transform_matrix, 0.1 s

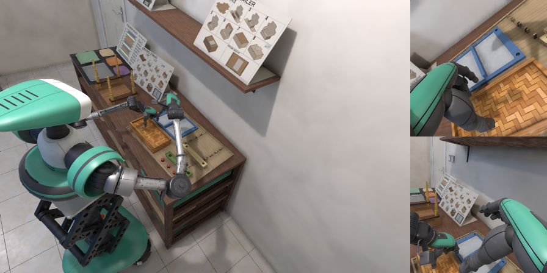R 531 -55 392, 10 64 -77, 84 36 41, 96, tips 15 -12 123, 21 106 124, 4 106 125, -13 107 122, -28 104 102. L 568 86 137, -1 -2 -100, -98 19 0, 52, tips 15 -1 124, 15 -92 125, 6 -44 74, -10 -40 66, -21 -39 60. Base. Camera -177 -736 1191, 61 33 -72, 59 -80 12
right matrix: -0.535 0.838 0.105 0.531 0.685 0.358 0.635 -0.055 0.495 0.412 -0.765 0.392; gripper: 0.096; thumb: 0.015 -0.012 0.123; index: 0.021 0.106 0.124; middle: 0.004 0.106 0.125; ring: -0.013 0.107 0.122; little: -0.028 0.104 0.102
left matrix: -0.187 -0.982 -0.007 0.568 -0.982 0.187 -0.019 0.086 0.020 0.003 -1.000 0.137; gripper: 0.052; thumb: 0.015 -0.001 0.124; index: 0.015 -0.092 0.125; middle: 0.006 -0.044 0.074; ring: -0.010 -0.040 0.066; little: -0.021 -0.039 0.060
base: 0.000 0.000 0.000

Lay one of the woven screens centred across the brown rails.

right matrix: -0.535 0.838 0.104 0.530 0.684 0.358 0.635 -0.055 0.495 0.412 -0.765 0.393
left matrix: -0.174 -0.985 -0.006 0.568 -0.985 0.174 -0.012 0.086 0.013 0.004 -1.000 0.133; gripper: 0.051; thumb: 0.015 -0.002 0.124; middle: 0.006 -0.043 0.074
